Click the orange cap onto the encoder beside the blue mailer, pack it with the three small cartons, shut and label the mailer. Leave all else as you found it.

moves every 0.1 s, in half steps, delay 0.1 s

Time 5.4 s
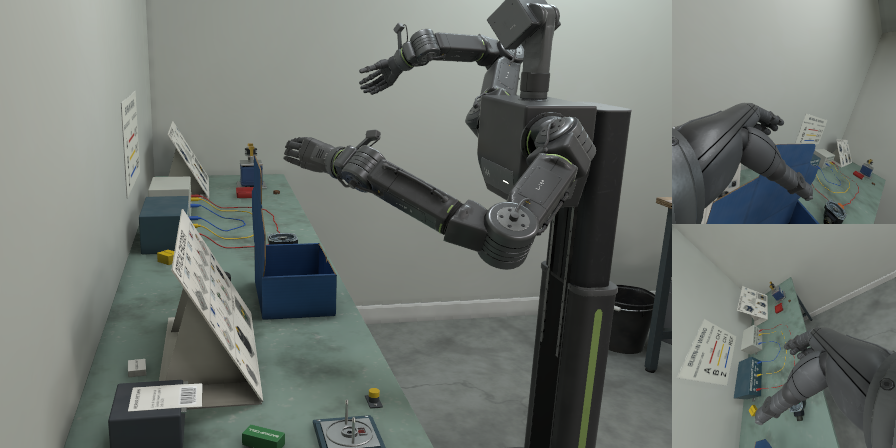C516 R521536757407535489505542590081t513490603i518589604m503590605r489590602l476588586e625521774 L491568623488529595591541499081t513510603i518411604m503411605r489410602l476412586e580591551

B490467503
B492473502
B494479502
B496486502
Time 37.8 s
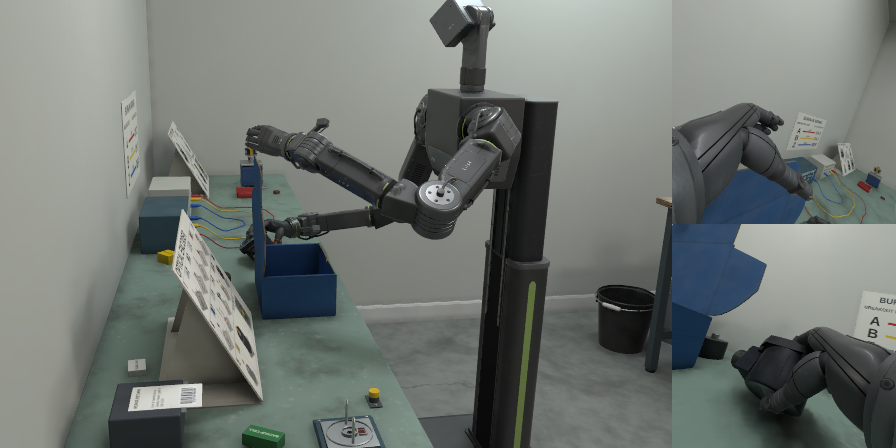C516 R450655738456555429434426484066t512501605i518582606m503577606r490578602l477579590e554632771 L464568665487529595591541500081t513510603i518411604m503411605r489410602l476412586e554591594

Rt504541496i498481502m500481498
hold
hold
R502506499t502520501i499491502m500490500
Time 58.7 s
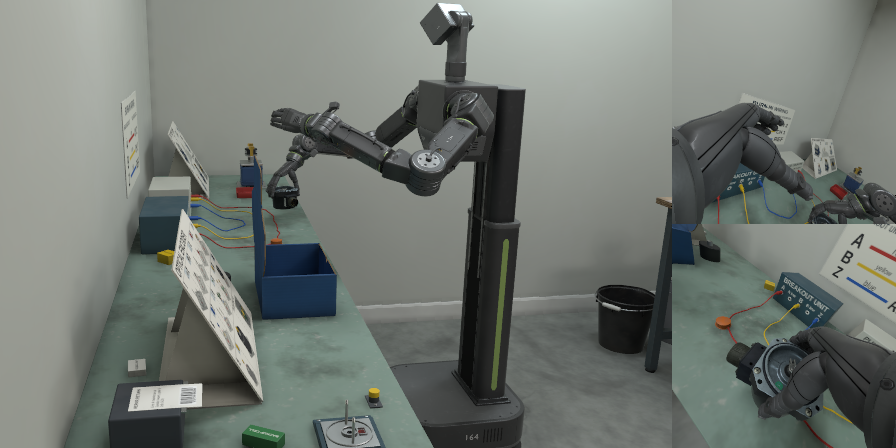C516 R461640835512596473413497451081t511494604i518592602m503586606r490590601l477594582e539607898 L470568762486529595591541501081t513510603i518411604m503411605r489410602l476412586e561591691

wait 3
Rt497526501l501498501
hold
Rt498526501l501501499
Rr500491503l501504497
Lr500506501l500501500
Rt498525501l499499501 Li501500500m501500500r500528499l501515506
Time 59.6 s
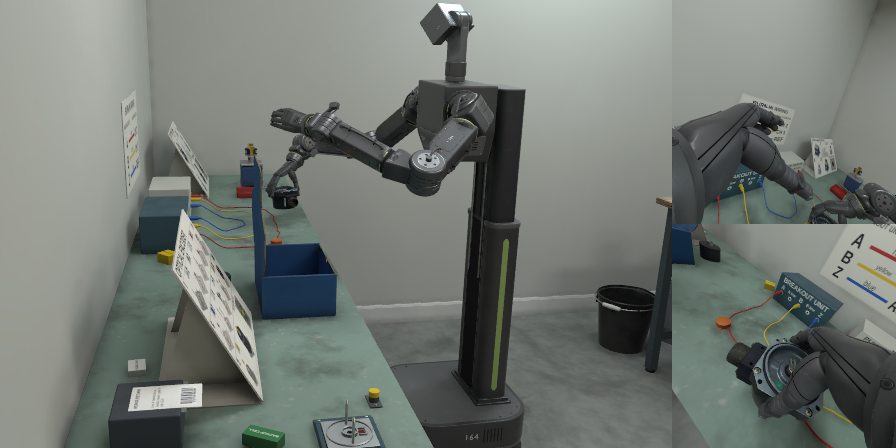C516 R461640835512596473413497451081t511495604i518592602m503586606r490590601l477595580e539607898 L470568762486529595591541501081t513510603i518411604m503411605r489410602l476412586e561591691

Rr500491503l500499501 Li502500500m502500500r501552479l504541500
Lr502548457l506553479
Lr500528459l504538462
Lr500505476l501515465
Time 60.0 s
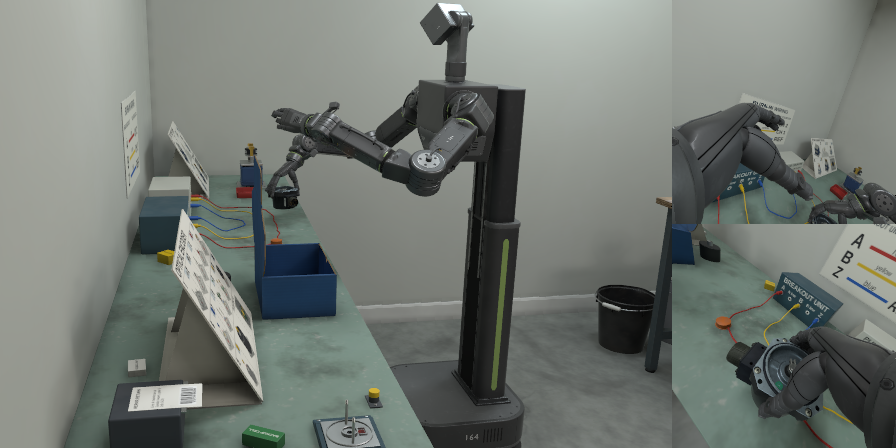C516 R461640835512596473413497451081t511495604i517592602m503586606r489591601l477596580e539607898 L470568762486529595591541501081t513510603i519411604m505411605r491461583l480453586e561591691

Lr501500493l500500483
Lr501501497l501500496
Rt499525501i500487503r501495502l500499501 L502508503493500500500t500495501i500508501m500505500r501500496l501500497
L499530513481500501500t500490501i500513501m500511500
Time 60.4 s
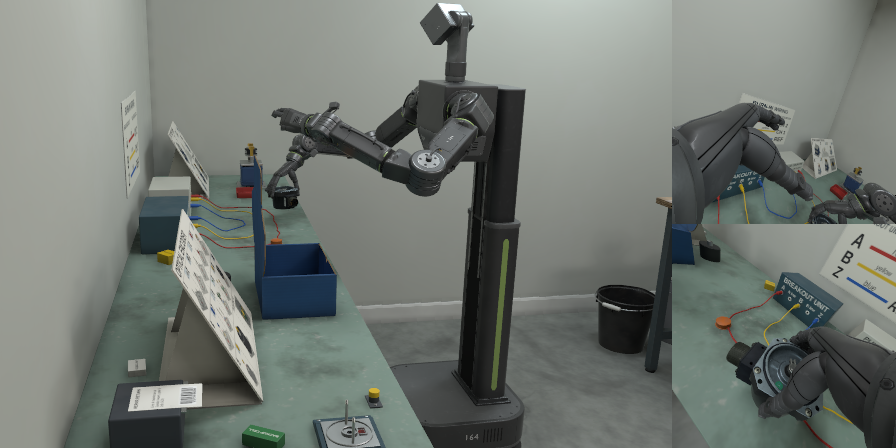C516 R461640835512596473413497451081t511495604i517592602m503586606r489591601l477596580e539607898 L470568762486529595591541501081t513511603i520411604m505411605r491467559l482467552e561591691

L496556522464500501500t500489501i500514501m500512500r500499498
Rr500493502l500498502 L493580532450500501500t500488500i500504500m500512500
Rm500482500r500492502l500493505 L489594537440500501500t500495500i500504500m500505500
L489602540433500502500t500495500m500504500
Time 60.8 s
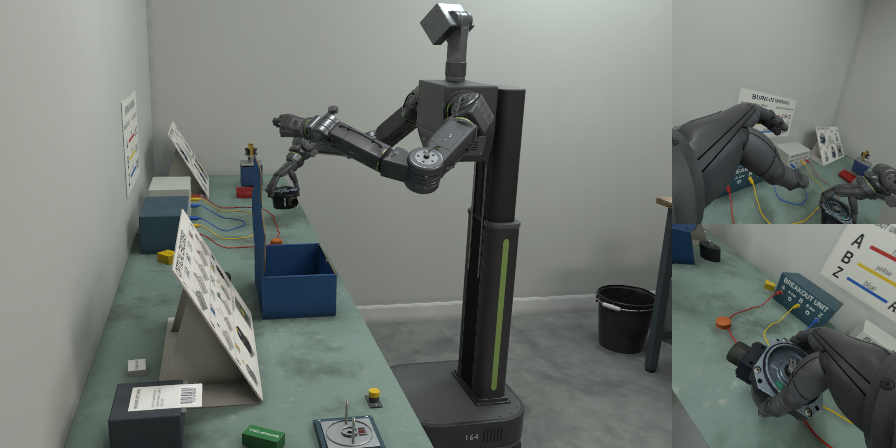C516 R461640835512596473413497451081t512495604i517591601m503586606r489592601l476595581e539607898 L469576765486544589591540494062t513499605i520425606m505423605r492466555l482468550e560589691

L488606542431500502500t500491500i500505500m500504500
Rr501491502l501497502 L489606544431502502500t500498500i500501500m500502500
L489608544430500500500
L489608544431500502500m500499500
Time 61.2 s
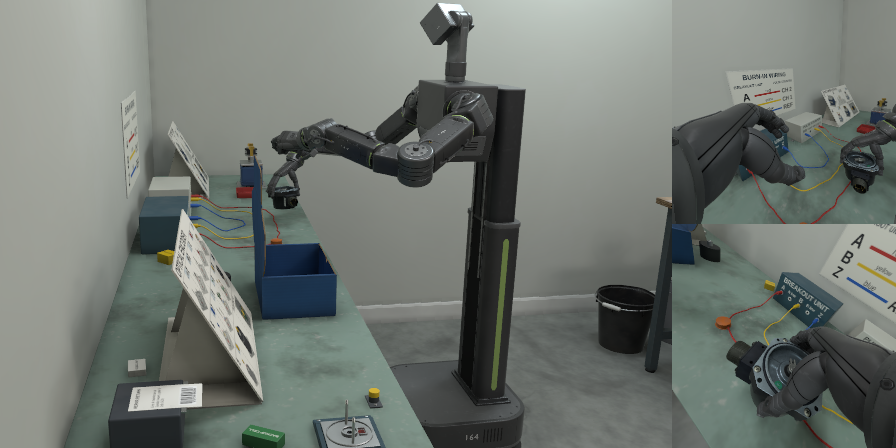C516 R461640835512596473413497451081t513495604i517591601m503586606r489590601l475592583e539607898 L466595771486573567591536479050t513491605i520428606m505428605r492466555l482468550e554586694

Rt496525501m501482500 L488608545431500502500
L488608545431500502500e443500564
L489608547431500502500
Rt495525501l502497502 L488610545429500503500
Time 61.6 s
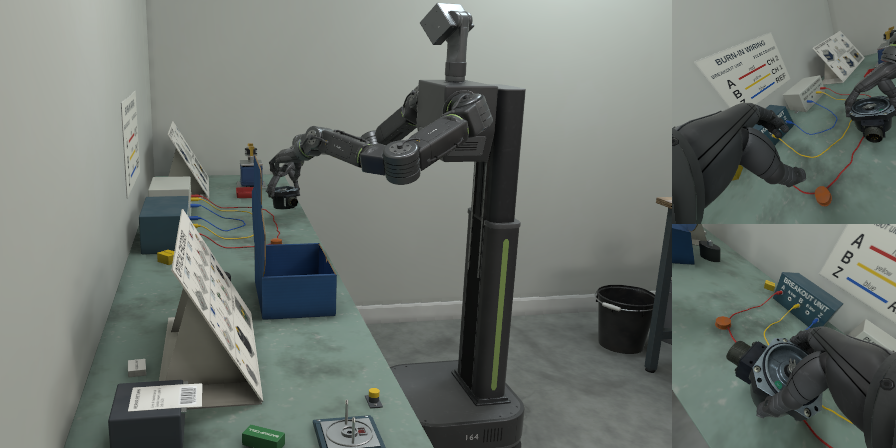C516 R461640835512596473413497451081t513495604i517591601m503586606r489589601l476592583e539607898 L464614778486593535591526467054t513494604i520427606m505427605r492466555l482468550e546586703

L489612547431500502500
L489612547431500502500
Rt494525501 L489606544433502502500
L491594540441502502500
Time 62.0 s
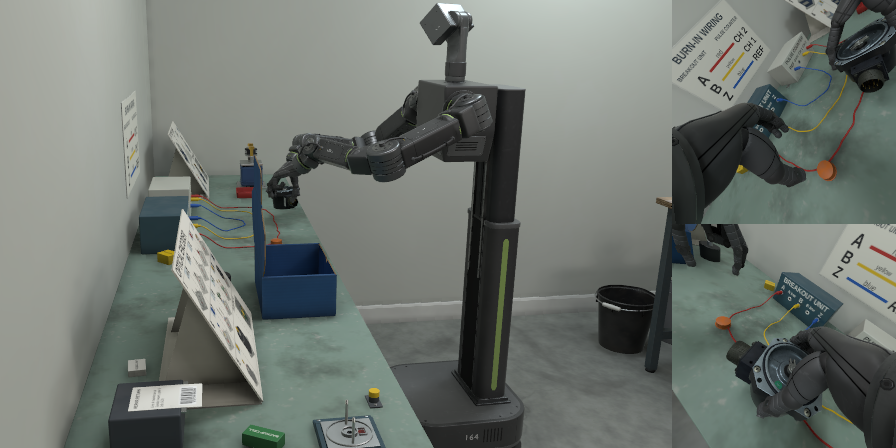C516 R461640835512596473413497451081t513494604i517591601m503586606r489589601l476593583e539607898 L461633784486599497591512459054t513494604i520427606m505427605r492466555l482468550e537588717

L495572531453502503500
L500544517472500502500
hold
Rt493525501
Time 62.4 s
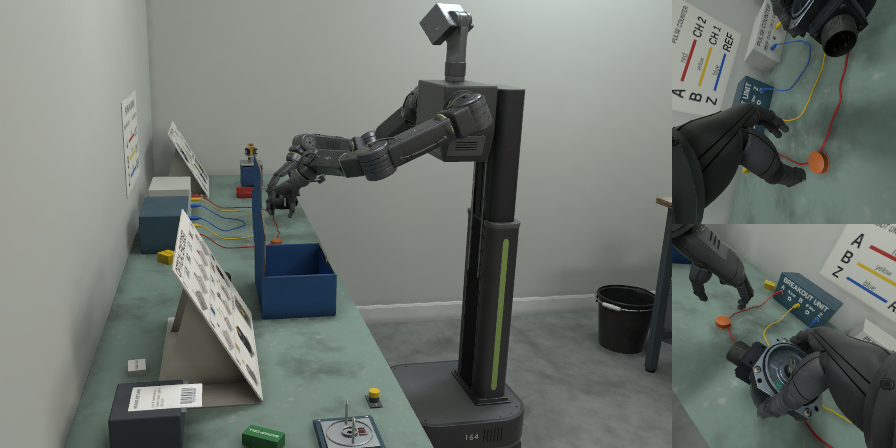C516 R460640836512596473413497451081t512494604i517591601m503586606r489589601l476593583e539607898 L460646789485594469590501457054t513494604i520427606m505427605r492466555l482468550e532591732

hold
hold
hold
hold
hold
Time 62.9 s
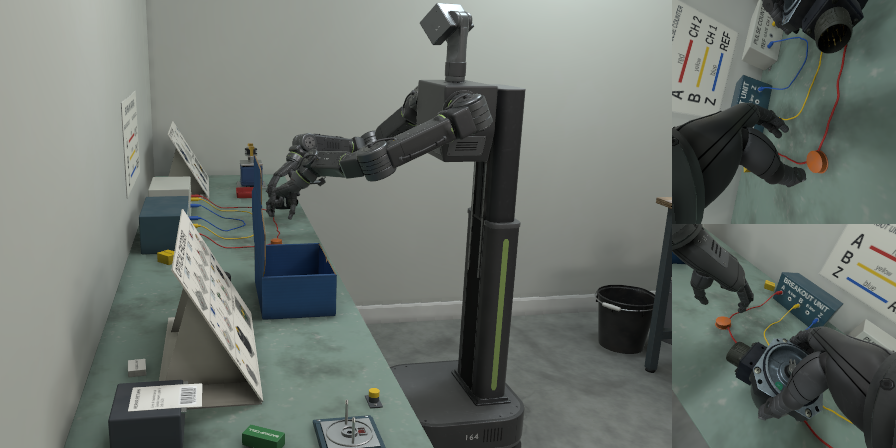C516 R461640835512596473413497451081t511494604i517591602m503586606r489589601l476593582e539607898 L460647789485593468590500457054t513494604i520427606m505427605r492466555l482468550e532591733

L506498498
hold
hold
Rt496525501m501483500l502497502
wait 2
L500516493
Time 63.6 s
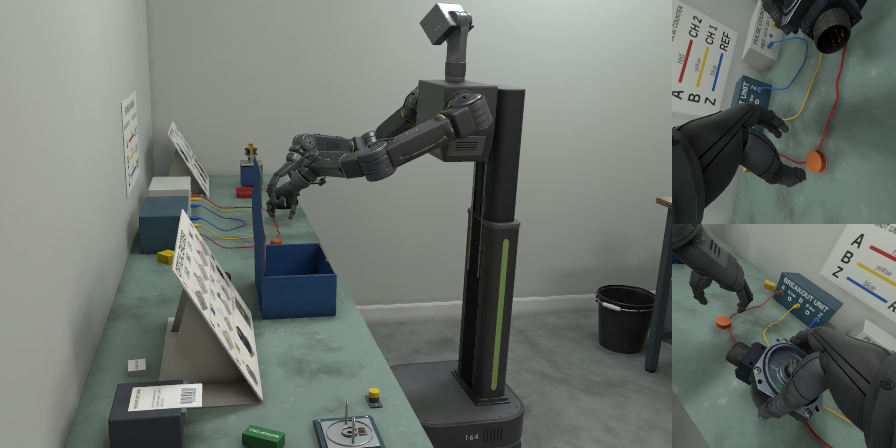C516 R461640835512596473413497451081t511494604i517591602m503586606r489589601l476593582e539607898 L460647789485593468590500457054t513494604i520427606m505427605r492466555l482468550e532591733

L495538486
L492560479e506518513
L489570474
L489572474
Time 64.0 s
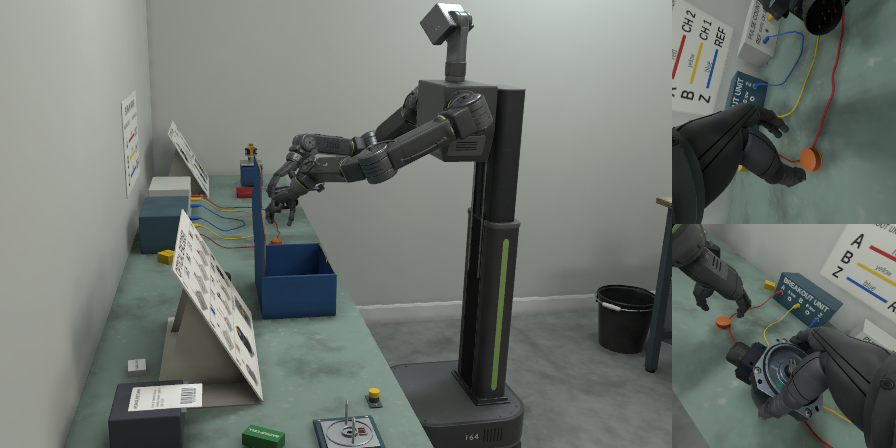C516 R461640835512596473413497451081t511494604i517591602m503586606r489589601l476593582e539607898 L459653787485593468590500457054t513494604i520427606m505427605r492466555l482468550e533593733

L491566477
Rt497525501 L493554480
L496542483
L499524488
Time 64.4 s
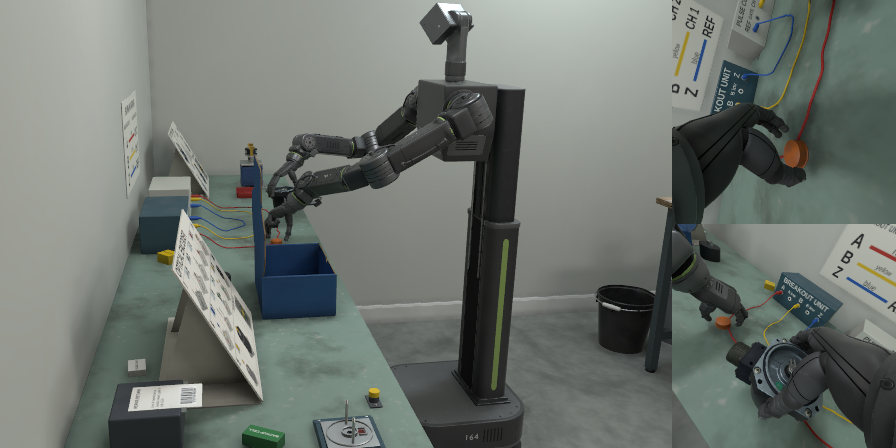C516 R461640835512596473413497451081t511494604i517591602m503586606r489589601l476593582e539607898 L457664783485593468590500457054t513494604i520427606m505427605r492466555l482468550e535597736

hold
hold
L502504496i501500500
hold
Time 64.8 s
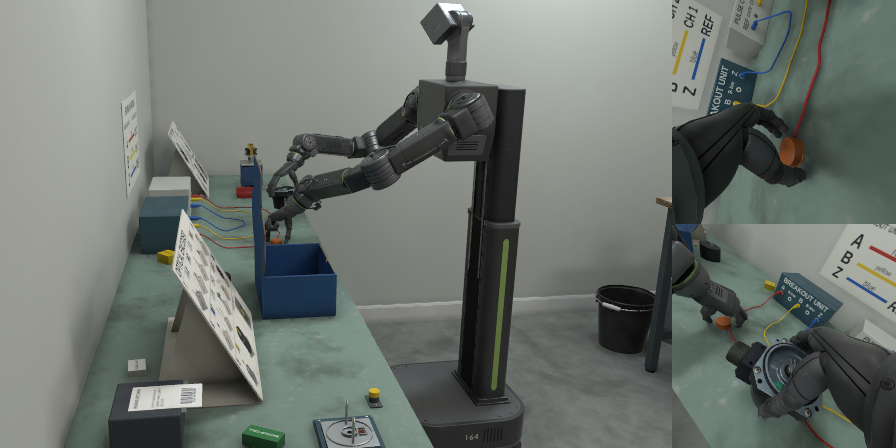C516 R461640835512596473413497451081t512494604i517591602m503586606r489589601l476593582e539607898 L456666783484593468590501457054t513494604i519427605m505427605r492466555l482468550e535598737

hold
Lt500495500i501505500m500505500
Li500505500
Lt500495500m500505500
Lt500495500i500505500m500505500
Li500505500m500505500
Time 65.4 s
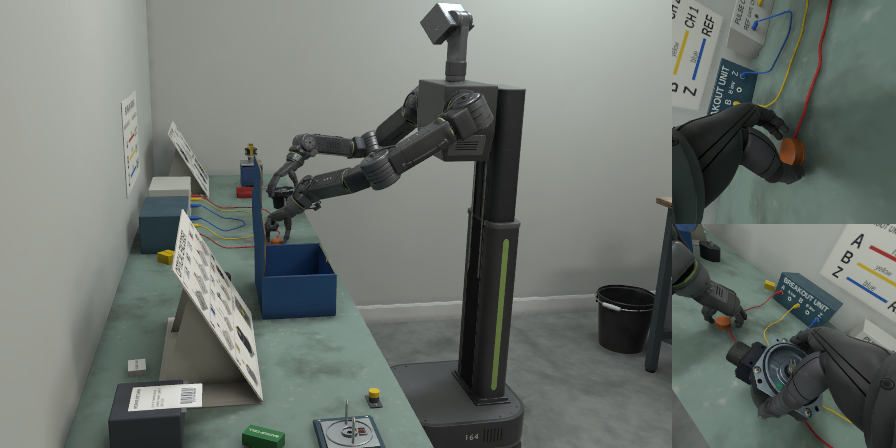C516 R461640835512596473413497451081t512494604i517591602m503586606r489589601l476593582e539607897 L456666783484593468590501457047t513490605i520429605m505432605r492466555l482468550e535598737

Lt500496500m500505500
Lt500496500m500505500
Li500505500m500505500
Lt500501500i500501501m500501500
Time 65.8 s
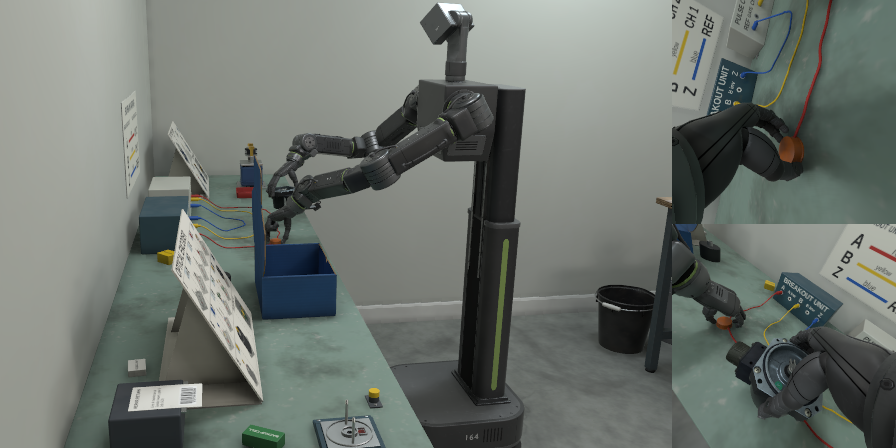C516 R461640835512596473413497451081t512494604i517591602m503586606r489589601l476593582e539607898 L456666783484593468590501457040t513486605i519429605m505437606r492466555l482468550e535598737

Lt500496499i500503500m500502499r500500499
Lt500494499i500504500m500503499r500500498l500500498
Lr500500497
L505498497l501500498
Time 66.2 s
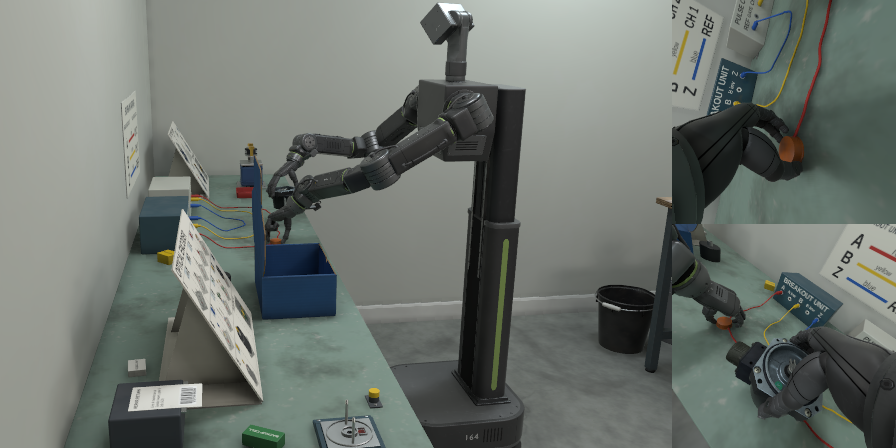C516 R461640835512596473413497451081t512494604i517591602m503586606r489589601l476593582e539607898 L456666783484593468590501457039t513485604i519429605m505437606r492466554l482467549e535598737

L505486497m500504499r500500498l501500498
L505468497r500500498
L503446498t499495500i500502500m500505499
L503428498
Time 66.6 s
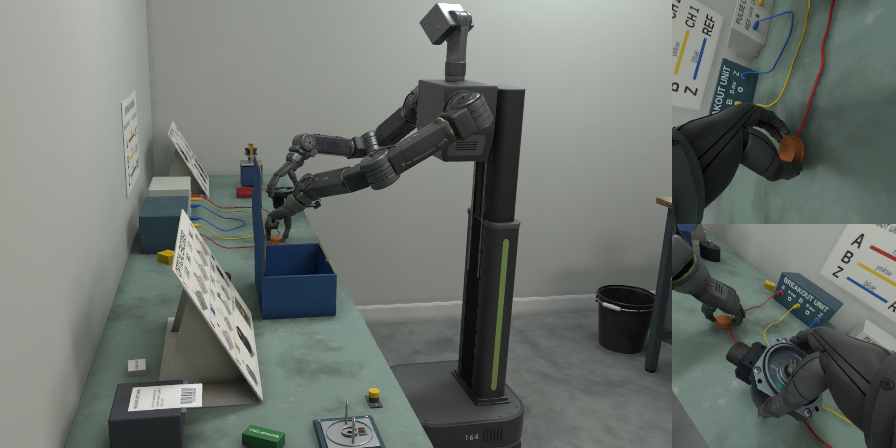C516 R460640835512596473413497451081t512494604i517591602m503586606r489589601l476593582e539607898 L456663782484593468590500457037t513485604i519433605m505437606r492466551l483467547e535598736

L503414498t499494499i500501500r500499499l500499499e484460474
L504412499e483456475
Rt497525501l502498501 L503416498
L504434499
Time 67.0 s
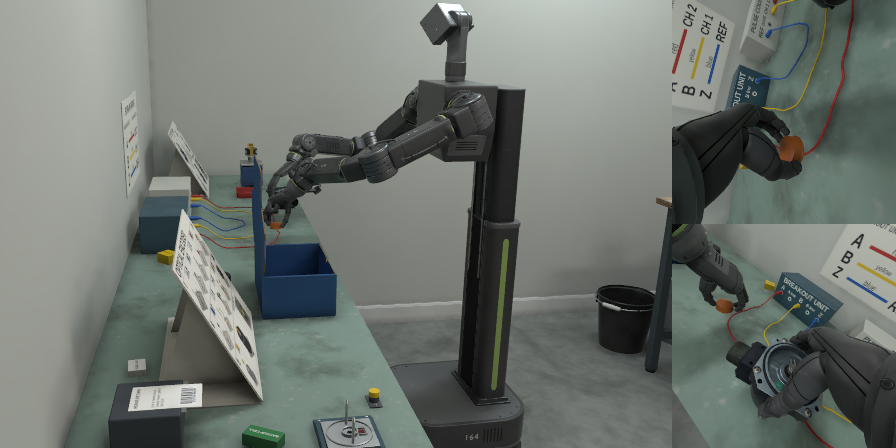C516 R461640835512596473413497451081t512494604i517591602m503586606r489589601l476593582e539607898 L456650783484593468590500457036t513484604i519434605m505437606r492466550l482467546e533592731

L503460498
hold
hold
hold
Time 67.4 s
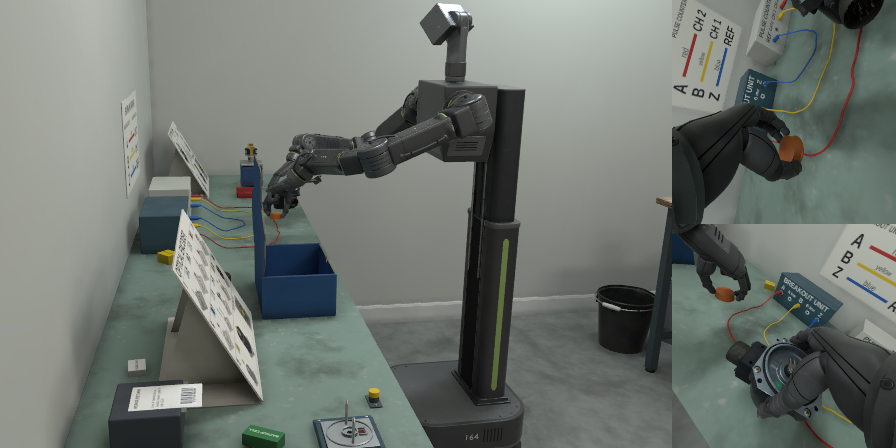C516 R461640835512596473413497451081t512494604i517591602m503586606r489589601l476593582e539607898 L456644782485593468590500457036t513484604i519434605m505437606r492466550l482466546e532589729

hold
R534496496494504499500
R566496493489506498500
R601498491483510497500
R624498489478512496500 L504496499
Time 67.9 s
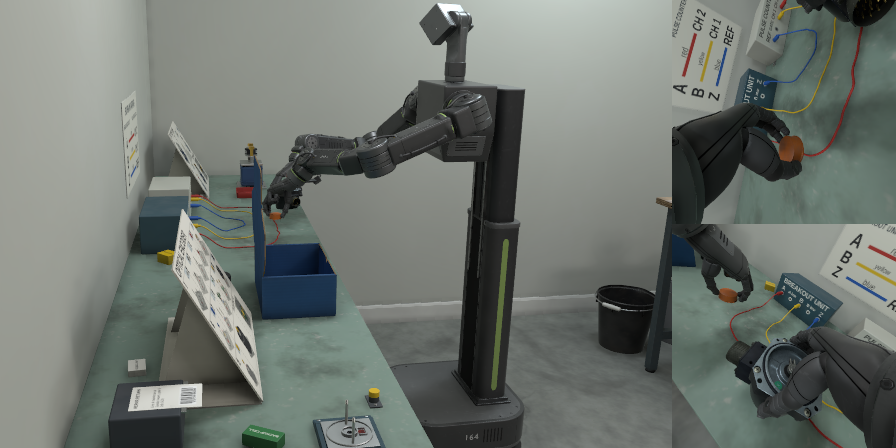C516 R464640835512595471412496453081t512494604i517591602m503586606r489589601l476593582e542607900 L456644782485593468590500457036t513484604i519434605m505437606r492466550l482466546e532589729

R637498487477514494500
R641498485474514494500
R639498479474514494500
R630500470474514494500
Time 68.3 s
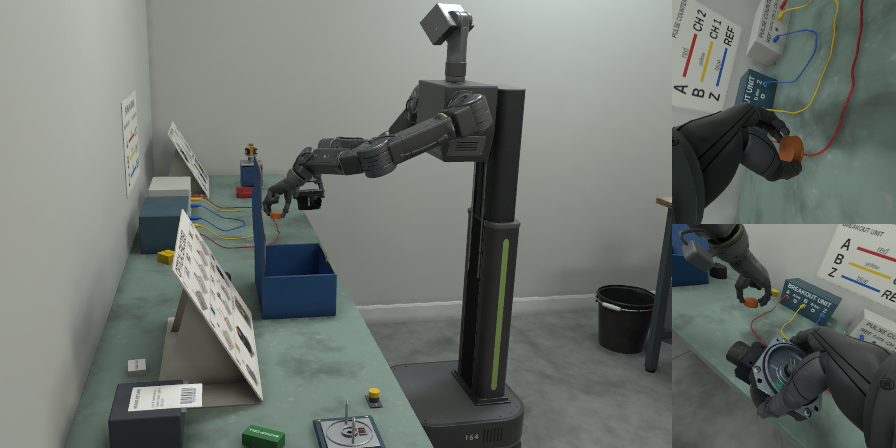C516 R484641833511590458408492461081t512494604i517591602m503586606r489589601l476593582e558607909 L457644783485593468590500457036t513484604i519434605m505437606r492466550l482466546e532588729

R609500446474514494500 Lt501495499i500501500m500506498r499499499l500499499
R583502423474514494500
R556502395475514496500
R537502379475514496500
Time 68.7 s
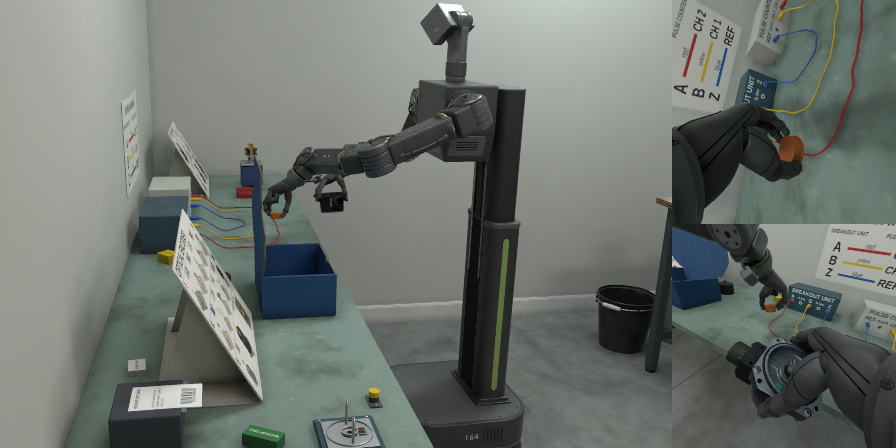C516 R503641825509583445405490470081t512494604i517591602m503586606r489589601l476593582e573610910 L457644783485593468590500457036t513485604i519434605m505438605r491465550l482466545e532588729

R527502367474514494500
R524502364474514494500
R523502362474514494500
R523502362475514496500 Lt499494500m500505499
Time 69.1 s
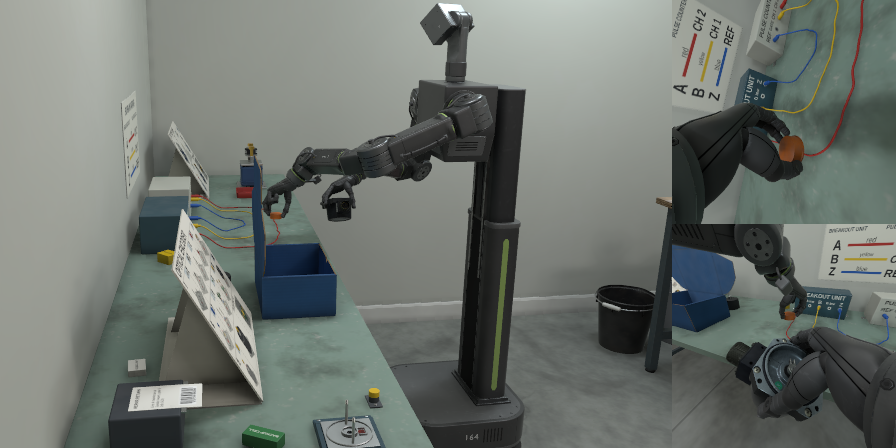C516 R508642805507574433403490479081t512494604i517591602m503586606r489589601l476593582e580626892 L456644782485593468590500457036t514485604i519434605m505438605r491465549l482465545e532588729

R520502361475514496500
R517502364475514496500e524532374 L501496494
R495502374475514496500e490520402 L495484472509496499500
R469502390475514496500e455512424 L486468441517490496500
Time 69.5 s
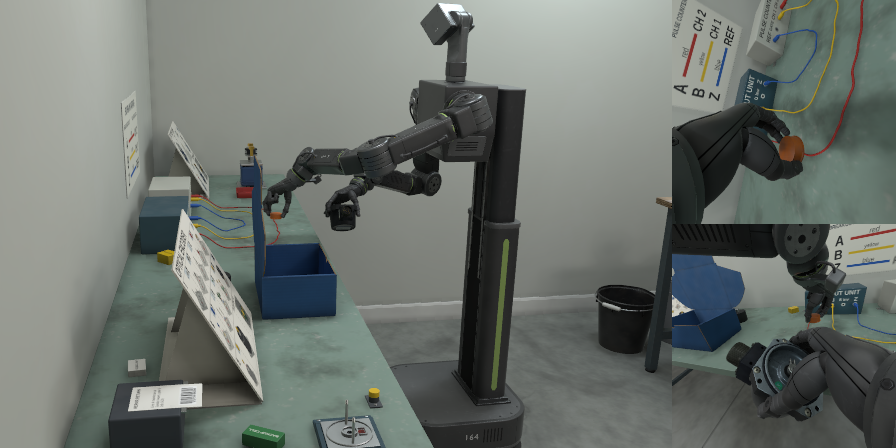C516 R510643782503563423401490489081t512494604i517591602m503586606r489589601l476593582e586635870 L456644782485593468590500457036t513485605i519434605m505438605r491465549l482465545e532588729

R434502409473514497500e433508432 L478450408525484494500
R406502424475514496500e423504427 L473438387533480492500
R387500432475516496500t495525501l502497502e419498422 L472434376536478492500
R381500437475516496500 L480436373539478493500
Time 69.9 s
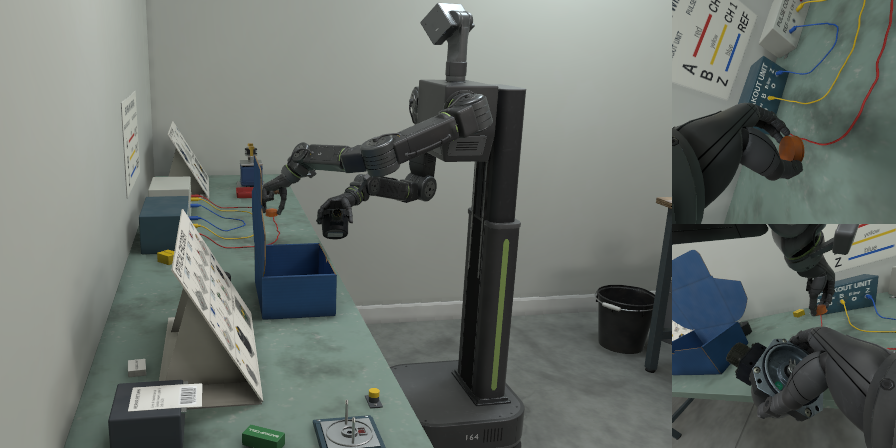C516 R502643765498552414400492498081t512494604i517591602m503586606r489589601l476593582e577636857 L453638770489597478593502464036t513485605i519434605m505438605r491465549l482465545e534585720

R381502441475516496500 L504446373539476493500
R386504445475514496500e410476431 L531458376539476493500
R406514456481512497500e417474448 L561472382538476491500
R429524469484510499500e430474463 L581484385538478491500
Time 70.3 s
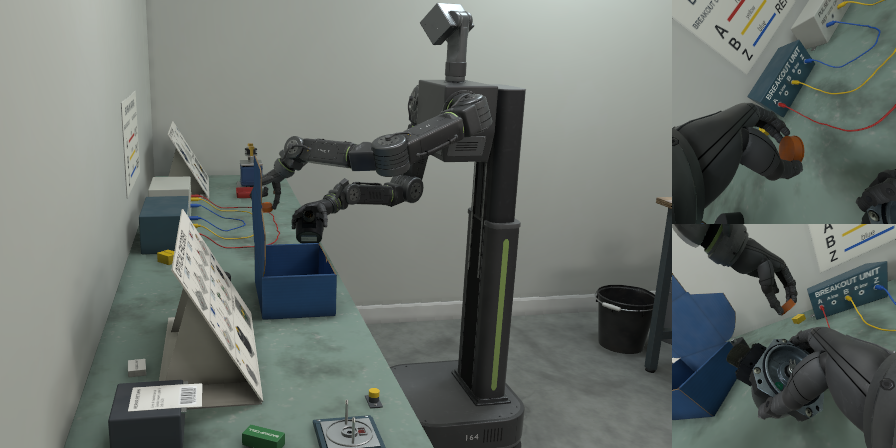C516 R482644755492539408400495507081t511494604i517591602m503586606r489590601l476593582e564634845 L452629750496600499597504477036t513485605i519434605m505438605r491465549l482465545e541583706

R457536484e452482480 L589494397535478490500
R479540495e469488490 L585502412531482493500
R492536503e480494499 L565514447523486494500
R497526507e486496500 L542526480515492494500
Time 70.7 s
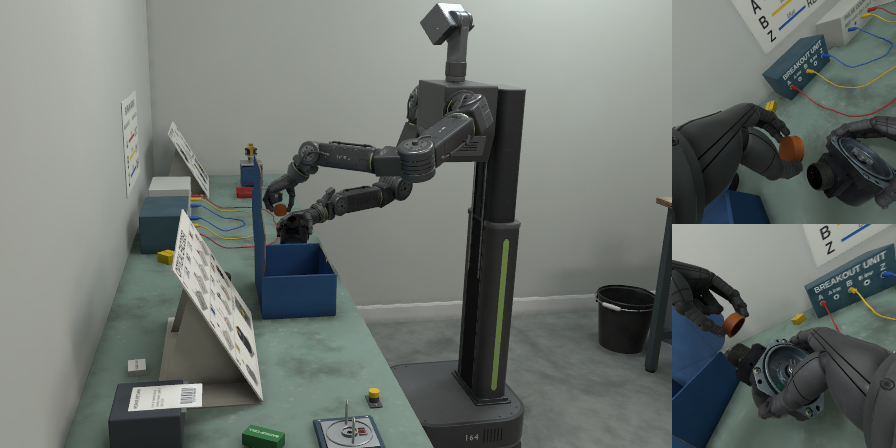C516 R473649749489533406401497511081t511494604i517591602m503586606r489590601l476593582e555631840 L465627733499598519599503490036t513485605i519434605m505438605r491465549l482465545e557583690

R499514506e490496500 L525534507
R499506506e494496499 L511534519503498498500
Re496498498 L507524517
hold
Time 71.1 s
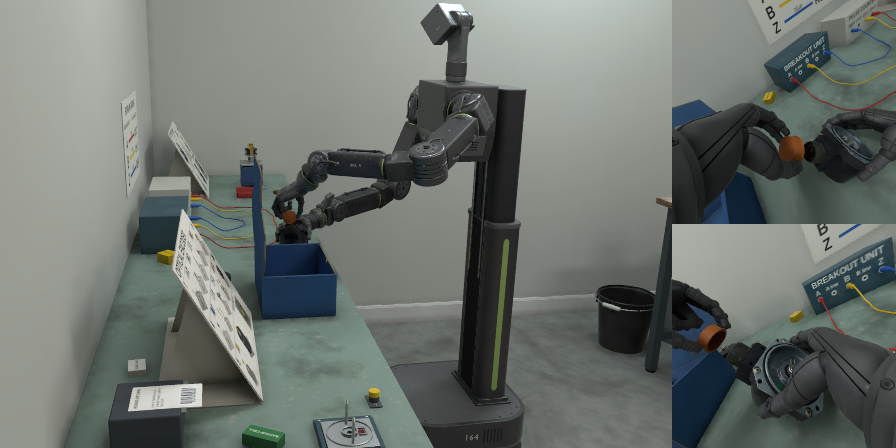C516 R472652750488533406401497511081t511494604i517591602m503586606r489590601l476593582e554631841 L470632731500597525600502493036t513485605i519434605m505438605r491465549l482465545e562585688

Rt497525501m501482500r501491502
hold
hold
hold
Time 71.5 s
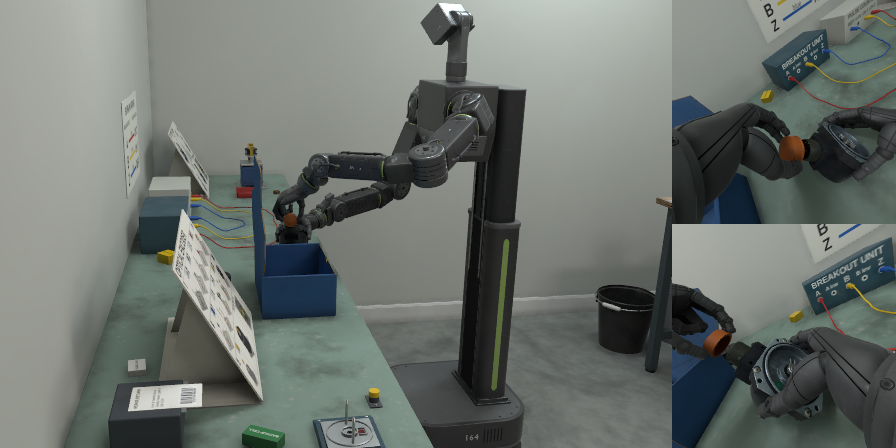C516 R473653750488533406401496511081t512494604i518591602m503586606r490589601l476593582e554631841 L471634732500597526600501494036t513485605i519434605m505438605r491465549l482465545e562585688

hold
L501498504
L499498506
hold
L501498504
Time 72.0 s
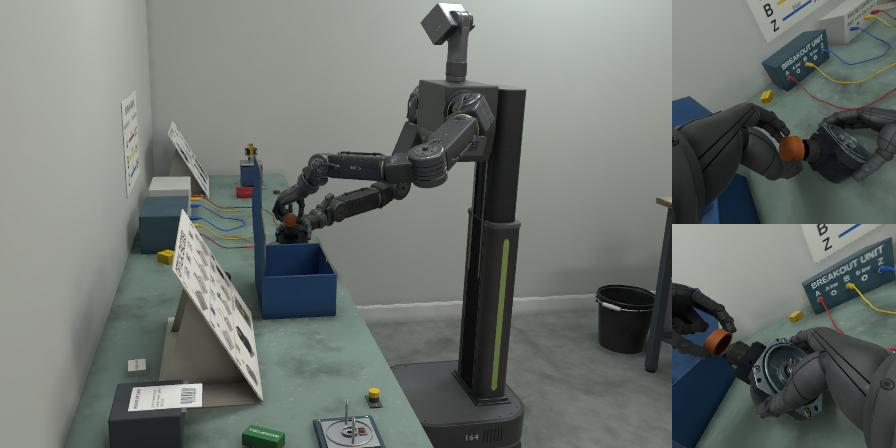C516 R473653750488533406401497511081t513494604i518591602m503586606r490589601l476593582e554631841 L471634733500597525600501494036t513485605i519434605m505438605r491465549l482465545e562586688

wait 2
L502500506
L503502508499502498500
L502506510498502497500
L502506510498502497500t498494499
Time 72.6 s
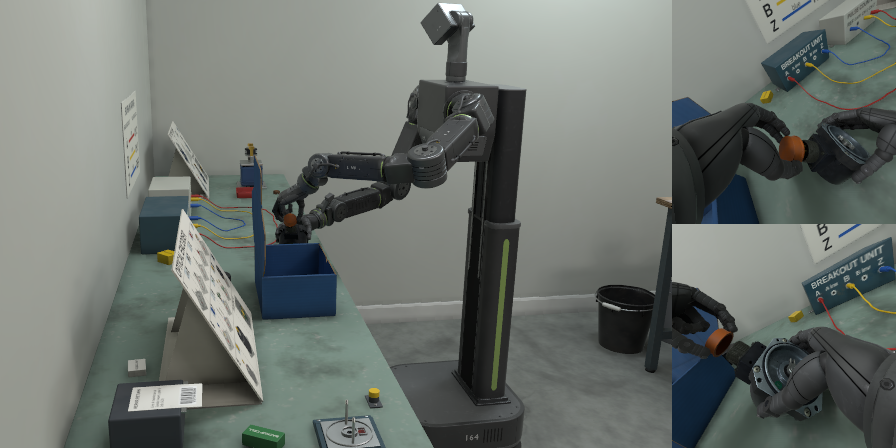C516 R473653750488533406401497511081t513494604i518591602m503586606r490589601l476593582e554631841 L471634733500597525600501494036t513485605i519434605m505438605r491465549l482465545e562586688

hold
hold
hold
L502498503
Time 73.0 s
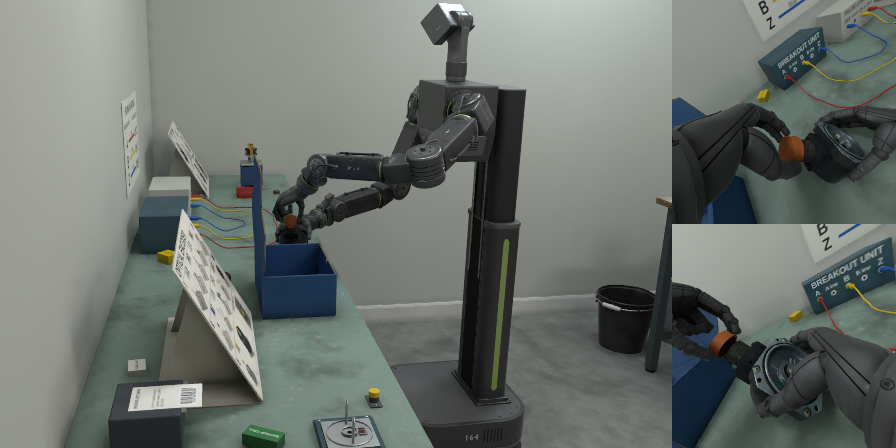C516 R472653750488533406401497511081t513494604i518591602m503586606r490589601l476593582e554631841 L471635734502597524600500493036t512484605i519434605m505438606r491465549l482465545e561586689

hold
Rt494525501
hold
L502500503t501494499
L502500506
L502502506
L503502508
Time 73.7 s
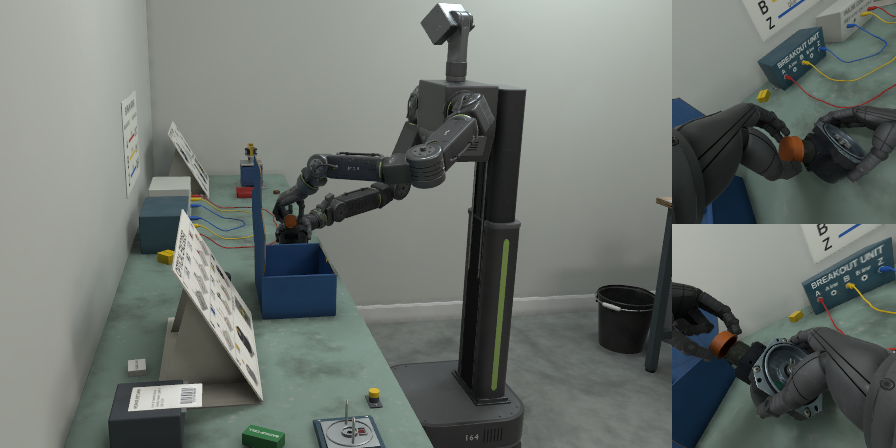C516 R473653750488533406401497511081t513494604i518591602m503586606r490589601l476593582e554631841 L471635735502597524600500493036t513484605i519434605m505438606r491465549l482465545e561586689

L503504508
L503504508
L503508508
L501508509
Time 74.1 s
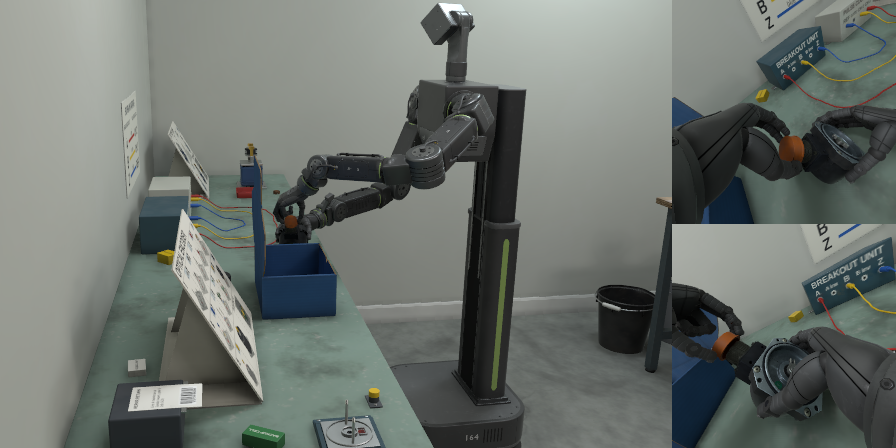C516 R473653750488533406401497511081t513494604i518591602m503586606r490589601l476593582e554631841 L471636736502597524600500493036t513484605i519434605m505438606r491465549l482465545e561587689

L501510509
L501508509
hold
L502502506
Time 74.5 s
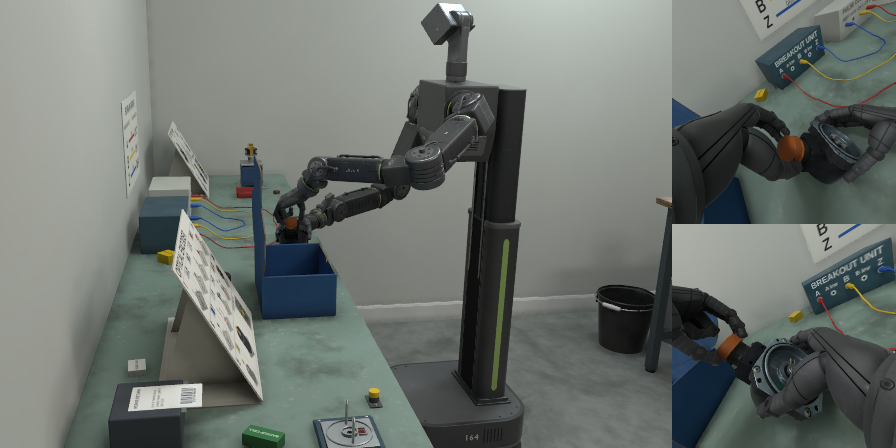C516 R473653750488533406401497511081t513494604i518591602m503586606r490589601l476593582e554631841 L471637736502597524600500493036t513484604i519434605m505438605r491465549l482465545e560587690

hold
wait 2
L502496499
L501490494
L501484492502500499500
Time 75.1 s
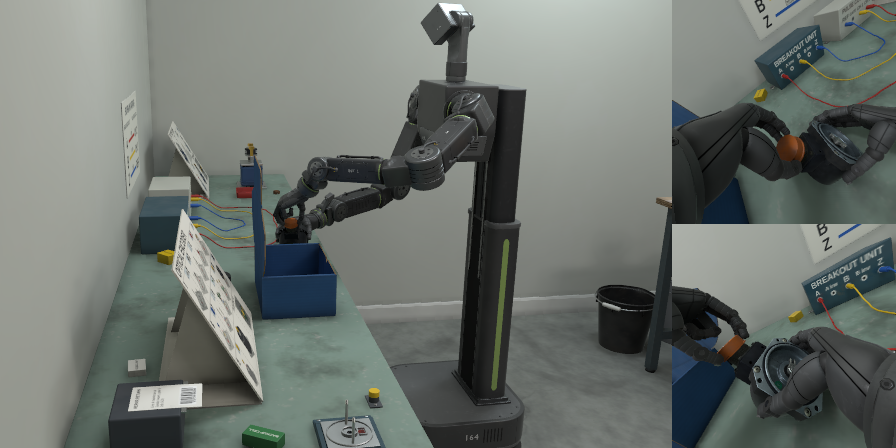C516 R473653750488533406401496511081t513494604i518591602m503586606r490589601l476593582e554631841 L471638737502597524600500493035t513484604i519434605m505438605r491465549l482465545e560588690

Rt493525501l502498501 L500482490507500500500
L502486489516500499500
L503492491525500497500
L501496492532500497500
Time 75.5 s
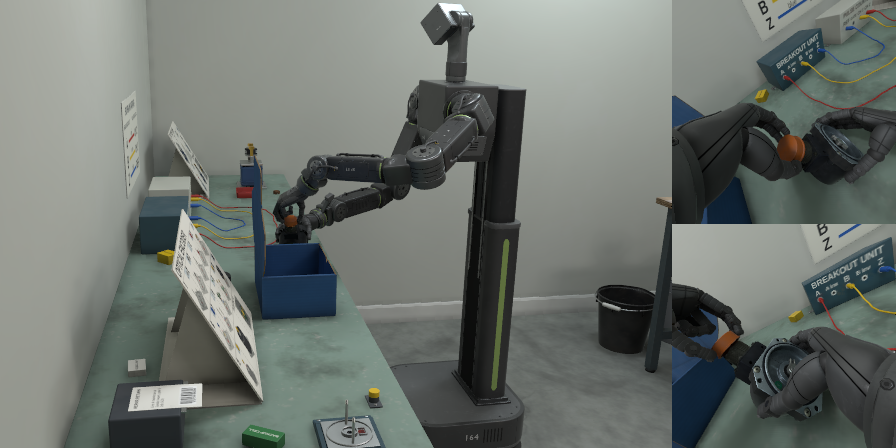C516 R472653750488533406401497511081t512494604i518591602m503586606r490589601l476593582e554631841 L471635735503596528600499493035t513484604i519434605m505438605r491465549l482465545e561587689

L501498492534500496500
L503500493532500497500
L501500494528500498500
L500500497519500499500
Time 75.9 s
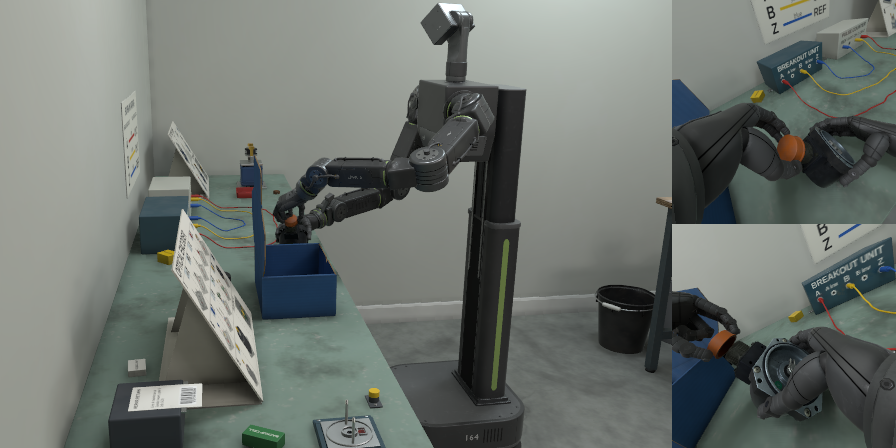C516 R473653750488533406401497511081t512494604i518591602m504586606r490589601l476593582e554631841 L471635734505589544600499492035t513484604i519434605m505438605r491465549l482465545e563588689

hold
hold
hold
hold
